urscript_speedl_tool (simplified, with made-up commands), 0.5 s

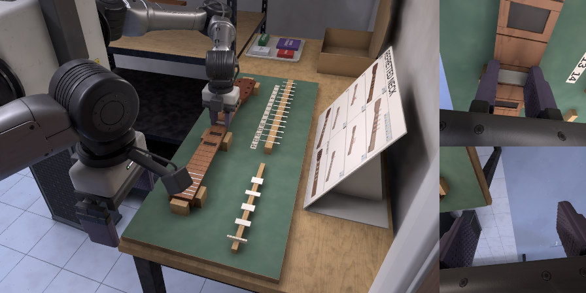R -139 364 325, 0 100 0, -29 0 -96, 94. L -2 562 836, 0 100 0, 95 0 -30, 31. Base. Camera 638, -1 62 78, 100 1 0

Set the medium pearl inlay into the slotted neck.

right: speedl(in_tool([0.000, 0.000, 0.000, 0.00, 0.00, 0.00]), a=5)
right: rq_move(0)
left: speedl(in_tool([0.005, 0.001, 0.000, 0.00, 0.00, 0.00]), a=5)
left: rq_move(130)
set_base([0.000, 0.000, 0.000])
